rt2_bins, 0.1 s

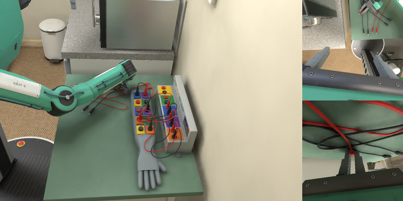R 453 286 18, -56 37 -74, -54 -84 -1, 11. L 320 328 411, 0 0 -100, 0 -100 0, 110. Camera 731 -821 931, -2 74 -67, 99 12 10

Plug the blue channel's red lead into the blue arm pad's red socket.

0 128 128 140 124 122 132 255 128 128 128 128 128 128 0
